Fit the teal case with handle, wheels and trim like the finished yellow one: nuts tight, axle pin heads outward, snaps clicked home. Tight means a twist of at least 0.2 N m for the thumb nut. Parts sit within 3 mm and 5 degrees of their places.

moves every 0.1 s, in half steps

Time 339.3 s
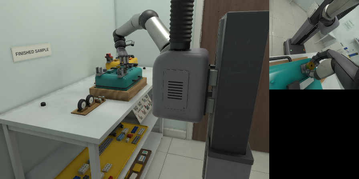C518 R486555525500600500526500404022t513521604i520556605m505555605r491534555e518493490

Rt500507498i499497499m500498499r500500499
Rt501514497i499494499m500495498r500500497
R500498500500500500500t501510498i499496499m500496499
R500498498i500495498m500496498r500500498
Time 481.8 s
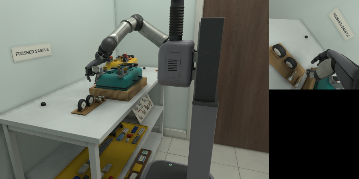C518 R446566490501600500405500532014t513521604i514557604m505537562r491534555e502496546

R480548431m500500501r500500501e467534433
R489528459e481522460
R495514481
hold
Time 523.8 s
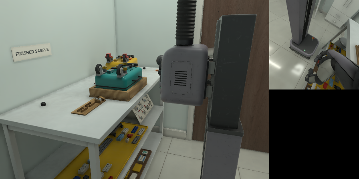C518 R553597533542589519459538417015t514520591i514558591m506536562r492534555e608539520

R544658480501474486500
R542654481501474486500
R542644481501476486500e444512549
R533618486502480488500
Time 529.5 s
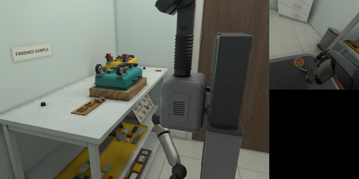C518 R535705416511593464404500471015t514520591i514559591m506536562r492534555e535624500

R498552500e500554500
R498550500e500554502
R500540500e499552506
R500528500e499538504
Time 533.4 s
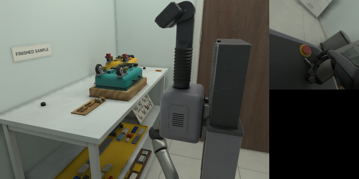C518 R531725414502600497412500453015t514520591i514559591m506536562r492534555e530639486

Re453484467
Re441478455
Re441474447
R498500502e452478453
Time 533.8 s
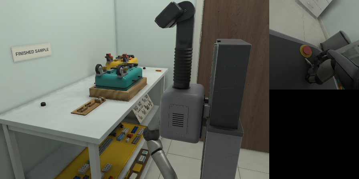C518 R531725414502600496412500453015t514520591i514559591m506536562r492534555e522636480

R495500503502500500500
R497502504
hold
hold
hold
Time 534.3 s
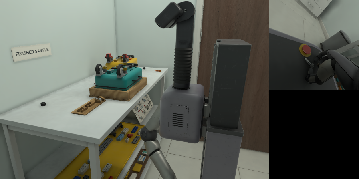C518 R531725414502600497412500453015t514520591i514559591m506536562r492534555e518634476

Rt501505500i501495501
hold
Ri501495500
Ri500494500
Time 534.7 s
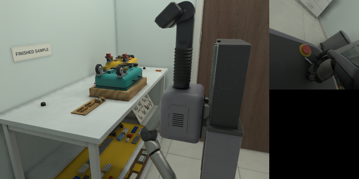C518 R531725414502600497412500453007t515525591i515554592m506536562r492534555e518634476

Ri500495500
Rt500501500i500495500
Rt500503500i501494500
Rt500499499i500499499
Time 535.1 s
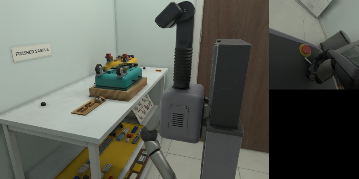C518 R531725414502600497412500453004t515526591i515549593m506536562r492534555e518634476

Rt500502498i500498498m500500499r500500499
Rt501504497i501496496m500500497r500500497
Ri501496498
Rt501504498i501495498m500500497r500500498
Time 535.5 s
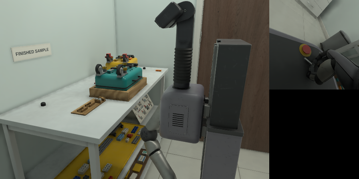C518 R531725414502600497412500453003t515526590i516548591m506536560r492534553e518634476

Rt500504499m500500497r500500498
Rr500500498
Rm500500497r500500498
hold
Rm500500497r500500498
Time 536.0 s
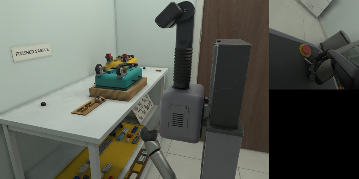C518 R531725414502600497412500453003t515526590i516548591m506537556r492534550e518634476

hold
hold
Rm500501499r500501499
hold
hold
Rr500501499
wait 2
R500492500
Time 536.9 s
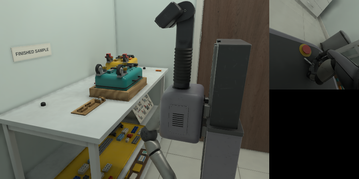C518 R531725414502600497412500453004t515526590i516548591m506538553r492536547e518634476

R500486500
R500480500
R500480500
R500484500
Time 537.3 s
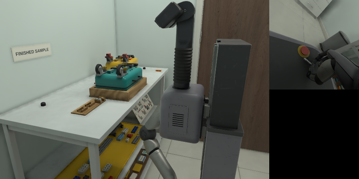C518 R531722414502600497412500453004t515526590i516548591m506538553r492536547e517633477

hold
hold
hold
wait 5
B497500500
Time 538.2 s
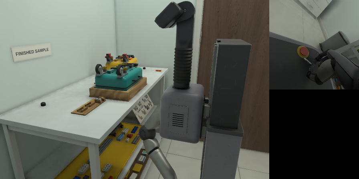C518 R531722414502600497412500453004t515526590i516548591m506538553r492536547e516633477

B488499500
B476498500
B463497500
B452496499
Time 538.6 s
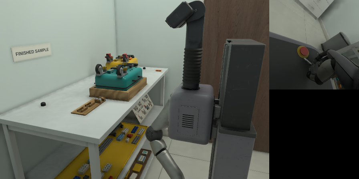C518 R542722411502600497412500453004t515526590i516548591m506538553r492536547e525633475

B444495499
B440494500
B437494500
B437495499
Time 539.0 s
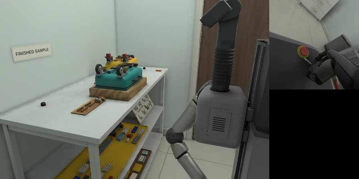C518 R568722405502600497412500453004t515526590i516548591m506538553r492536547e551633468

B440495499
B447495500
B455496500
B465497500
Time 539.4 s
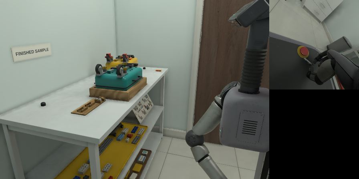C518 R588722400501600497411500453004t515526590i516548591m506538553r492536547e574633463

R498500500 B476498500
B489499500
hold
hold
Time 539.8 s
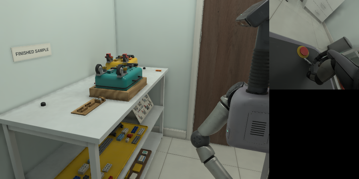C518 R594722398502600497411500453004t515526590i516548591m506538553r492536547e580633461

R500498500 B499500500
R502490500e500490500
R502476500e500478500
R500462500t502505498r500501499e500462500
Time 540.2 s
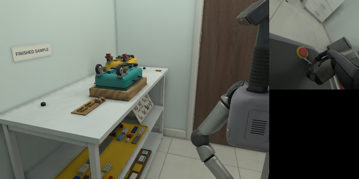C518 R595720398502600497411500453004t515526590i516548591m506538553r492536547e580632461

R498448500e498450502
R498436500e495442503
R500434500e495440503
R500438500e498442502
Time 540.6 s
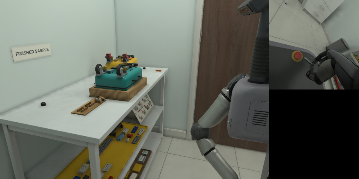C518 R594709398502600497412500453004t516526590i516548591m506538553r492536546e580623461

R500442500e500444500
R500444500e500444500
R500444500e500446500
R500446500e500446500
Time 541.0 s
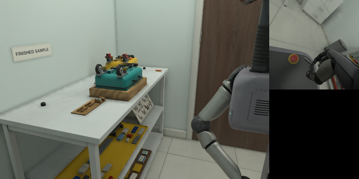C518 R594700398502600497412500453004t516526590i516548591m506538553r492536546e579613461

R500446500t500504499e500446498
R500446500e500446498
R500448498e502446498
R500446498e502446498
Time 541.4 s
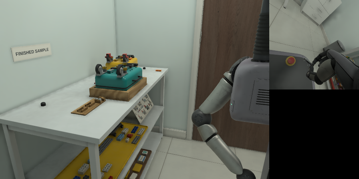C518 R594691398502600497411500453004t516526590i516548591m506538553r492536546e579604461

R500444498e500444500
R500446500e502446500
R500456500e507450497
R500472500e507464497
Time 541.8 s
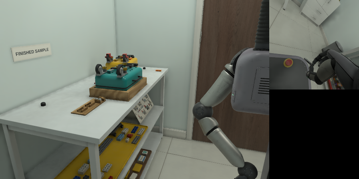C518 R595683398502600497411500454004t516526590i516548591m506538553r492536546e580595461

R500486500
hold
hold
hold
R493488525498500500500
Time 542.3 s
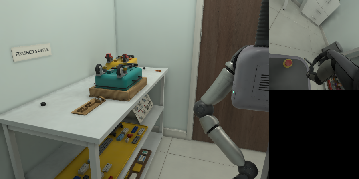C518 R595682398502600497411500453004t516526590i516548591m506538553r492536546e580593461

R486478552
R476468587496502497500
R472460609494502497500
R470454623492502497500
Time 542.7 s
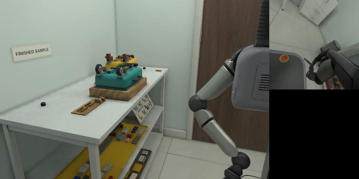C518 R591677410503600495411500454004t516526590i516548591m506538553r492536546e575588471

R469452628492502497500e473426613
R469452628492504497500
R469452628493504495500
R469450628492502497500
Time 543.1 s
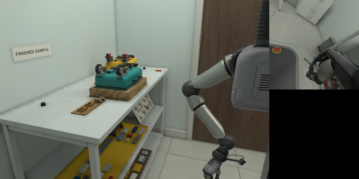C518 R586670431504599491411500455004t516526590i516548591m506538553r492536546e571575489

R469450628492502497500
R469452625492502497500
R470456619492504497500
R476462599494502497500
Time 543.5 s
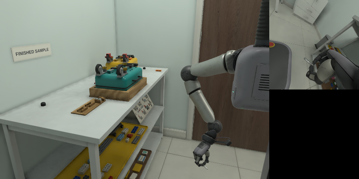C518 R581662452506599486410499456004t516526590i516548591m506538553r492536546e573558504

R482470576496502497500
R489482547
hold
hold
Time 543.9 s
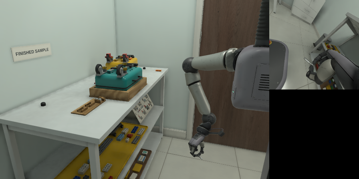C518 R579658462507598484410500457004t516526590i516548591m506538553r492536546e575550509

hold
hold
hold
R494498497e505498505
R485496495500498500500e507494507
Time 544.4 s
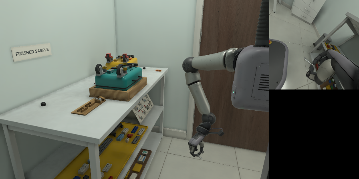C518 R579658462507598484410500457004t516526590i516548591m506538553r492536546e576550510

R469494490e505490507
R450490487498496498500e506484509
R428482483498494498500e504478509
R406468481496490497500t499505498e504466511
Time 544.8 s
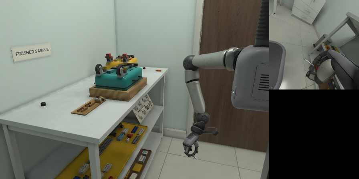C518 R570656460509598484411500455004t516526590i516548591m506538553r492536546e577548511

R386448479496488499500e499452508
R367424480496484499500e495436505
R357394482496482499500e497422506
R358368487494478497500e507414507
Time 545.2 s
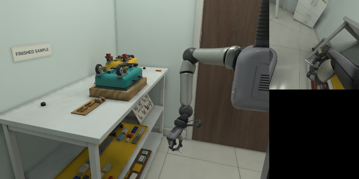C518 R548643457511598482415500447004t514526590i516548591m506538553r492536546e576538512

R371348493494476497500
R390338500496474497500
R411330506496474497500
R429322512496472497500e554462528
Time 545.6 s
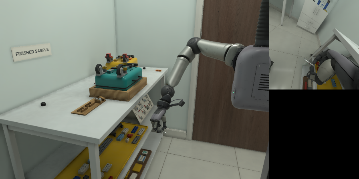C518 R530617457515597482424500435004t514526590i516548591m506538553r492536546e581525515

R448316517496472497500e558472529
R465310522498470498500e553478524
R483306527499470496500e547478519
R501308531499468496500e540478513
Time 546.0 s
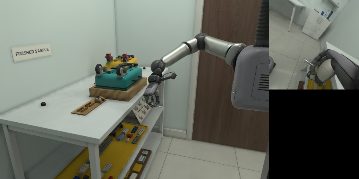C518 R524585461519597484436500423004t514526590i516548591m506538553r492536546e590521519

R516314533497468495500e537480511
R532324536497468495500e533480508
R542338538497470495500e529484507
R548356537499472496500e526482505
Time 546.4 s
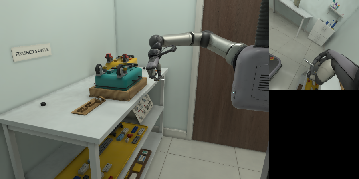C518 R528556468523596486450499413004t514526590i516548591m506538553r492536546e596517521

R549376533499474496500e522486504
R548398529499478496500e514486501
R540420524500482498500e514488501
R532444516500486498500e510496502
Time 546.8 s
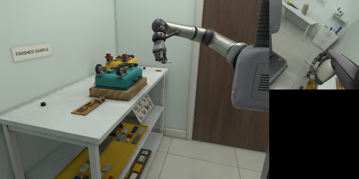C518 R536540473526596489461500408004t514526590i516548591m506538553r492536546e600515521

R521466510t502505498e504498501
hold
hold
R500496498
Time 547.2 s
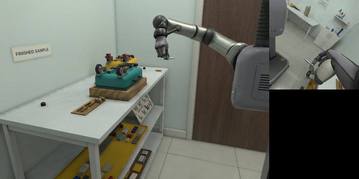C518 R538537474527596489463500407004t516526590i516548591m506538553r492536546e600515522

hold
hold
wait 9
B503499500
B511498500
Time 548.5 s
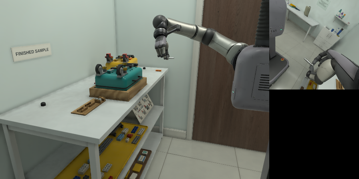C518 R538537474527596489463500407004t516526590i516548591m506538553r492536546e600515522

B521496500
B532493500
B542491501
B551489501
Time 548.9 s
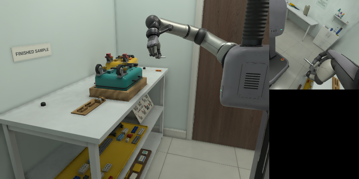C518 R527537481527596489463500407004t516526590i516548591m506538553r492536546e589515529

B557488500
B561487500
B564487501
B564487501
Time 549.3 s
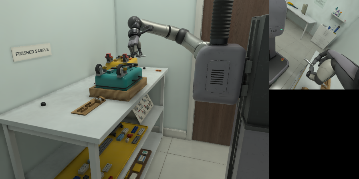C518 R503537495527596489464500407004t516526590i516548591m506538553r492536546e565515542

B563487501
B559488501
B554489500
B546490500
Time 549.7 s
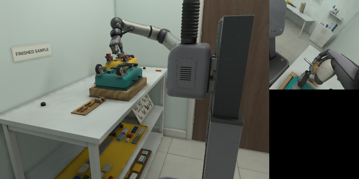C518 R482537507527596489464500407004t516526590i516548591m506538553r492536546e542515556

B538492500
B528494501
B517497500
hold
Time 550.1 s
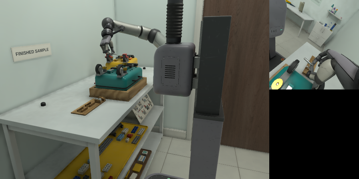C518 R468537515527596489464500407004t516526590i516548591m506538553r492536546e531514563

hold
hold
hold
hold
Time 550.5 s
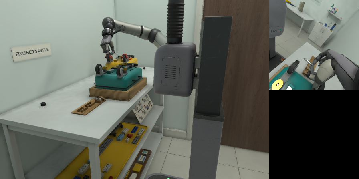C518 R469537515527596489464500407004t516526590i516548591m506538553r492536546e531515563

hold
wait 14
R501498496
hold
hold
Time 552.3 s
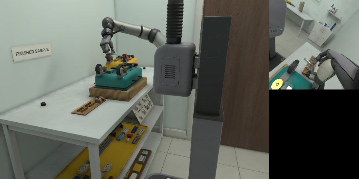C518 R469537515527596489464500407004t516526590i516548591m506538553r492536546e531514563

R475506506502498502500
R444514516501496504500
R403524529503494507500
R375532538504494509500
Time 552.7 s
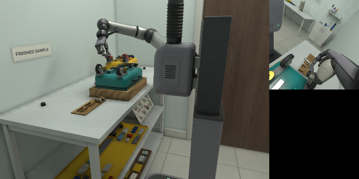C518 R461538517525596490465500406004t516526590i516548591m506538553r492536546e525514561

R371536540504494511500
R384538534504494511500
R414536525
R442536518503496507500
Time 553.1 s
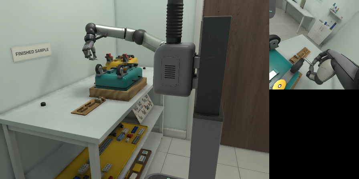C518 R440545524521598493469500405004t516526590i516548591m506538553r492536546e510515552

R466540510503498505500
R481546505e483524495
R489552502e493528503
R496554499e499528508
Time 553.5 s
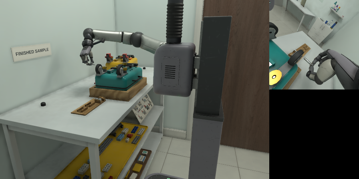C518 R436553525519598494470500405004t516526590i516548591m506538553r492536546e506519550

R500538498
R501520496
hold
Rt499505498i500496499
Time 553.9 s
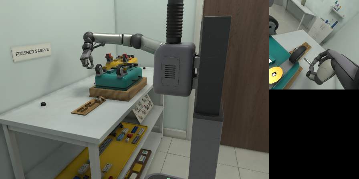C518 R436557525519598494470500405004t516526590i516548591m506538553r492536546e506521551

hold
R502498498
hold
hold
hold
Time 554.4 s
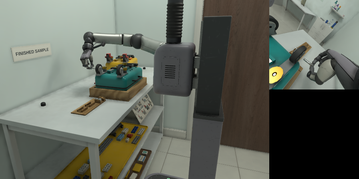C518 R437558525519598494469500405003t514527590i515548592m506538553r492536546e506521551

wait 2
R505500497499508496500
R509500497497514491500
R511500496497512491500
R511500496497508493500
